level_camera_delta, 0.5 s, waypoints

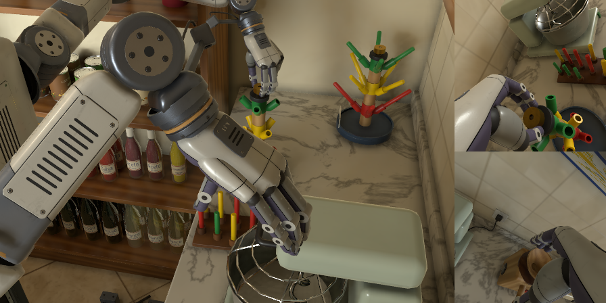R 20 414 393, 0 100 0, 93 0 -36, 96, tips 15 -12 123, 21 106 124, 4 106 125, -13 107 122, -28 104 102. L 77 675 1094, 0 100 0, -54 0 84, 27, tips 15 -26 124, 24 -68 125, 7 -68 125, -10 -43 56, -22 -42 51. Base. Camera 969, -1 63 78, 100 1 0

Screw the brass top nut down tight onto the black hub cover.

R500501500 L500499500500615499485t500486497i500507498m499507498r500500500l500500500 B500500500
